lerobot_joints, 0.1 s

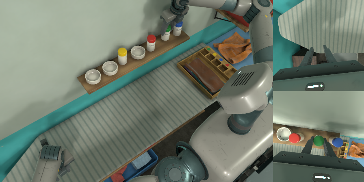R joints 97 48 -83 103 84 -92 56, 665 -279 348, 27 -1 -96, -2 -100 0, 41. L joints 100 87 -118 124 -105 70 -133, 428 491 132, 11 1 -99, 11 -99 0, 45. Torso joints 759. Base. Camera -56 485 1312, 44 -36 -82, -61 -79 2
{"right_j1.pos": 96.7, "right_j2.pos": 47.6, "right_j3.pos": -83.2, "right_j4.pos": 102.7, "right_j5.pos": 83.9, "right_j6.pos": -91.8, "right_j7.pos": 56.0, "right_grip.pos": 32, "left_j1.pos": 99.6, "left_j2.pos": 86.5, "left_j3.pos": -118.4, "left_j4.pos": 124.1, "left_j5.pos": -105.0, "left_j6.pos": 69.7, "left_j7.pos": -133.4, "left_grip.pos": 35, "t1.pos": 759.3, "forward.pos": 0.0, "left.pos": 0.0, "turn_left.pos": 0.0}

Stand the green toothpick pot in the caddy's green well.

{"right_j1.pos": 96.8, "right_j2.pos": 50.9, "right_j3.pos": -82.5, "right_j4.pos": 109.4, "right_j5.pos": 84.7, "right_j6.pos": -92.9, "right_j7.pos": 60.0, "right_grip.pos": 29, "left_j1.pos": 99.6, "left_j2.pos": 86.5, "left_j3.pos": -118.4, "left_j4.pos": 124.2, "left_j5.pos": -105.0, "left_j6.pos": 69.7, "left_j7.pos": -133.3, "left_grip.pos": 35, "t1.pos": 759.3, "forward.pos": 0.0, "left.pos": 0.1, "turn_left.pos": 0.0}
